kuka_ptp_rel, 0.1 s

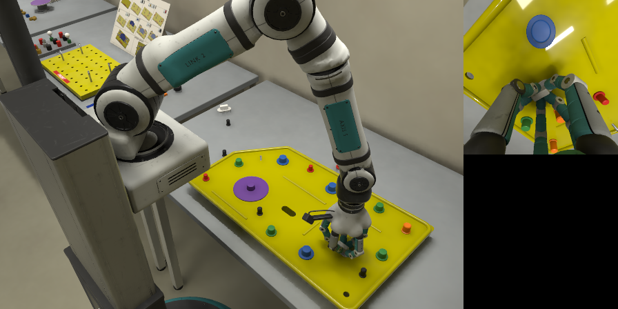R joints 47 51 110 0 19 -47, 376 -340 17, 0 0 -100, 100 1 0, 9, tips 0 -13 146, 22 -6 145, 7 11 144, -7 10 145, -22 -7 144. Torso joints 875. Base. Camera -239 -686 885, 48 60 -64, 75 -66 -6

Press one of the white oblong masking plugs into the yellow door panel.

PTP_REL {A1 -0.01, A2 -0.40, A3 0.20, A4 -0.07, A5 0.19, A6 0.08}
GRIP(8.5)
SET_thumb({thumb_x 0.0, thumb_y -2.1, thumb_z 0.6})
SET_index({index_x 2.6, index_y -0.5, index_z 0.6})
SET_middle({middle_x 1.0, middle_y 2.1, middle_z 0.6})
SET_ring({ring_x -2.0, ring_y 2.0, ring_z 1.0})
SET_little({little_x -2.1, little_y -0.5, little_z 0.5})
